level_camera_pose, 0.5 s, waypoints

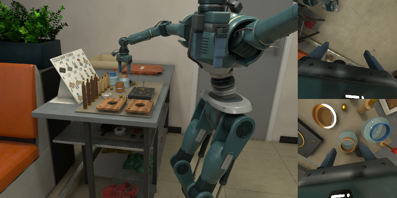R -166 414 1702, -1 100 0, -78 0 63, 72. L 158 122 663, 0 100 0, 24 0 -97, 110. Base. Camera 534, 1 34 94, 100 -2 0
R459603676499600500422500563072 L539530416500600500524500403110 B500500500

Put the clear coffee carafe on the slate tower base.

R458610675499600500422500563072
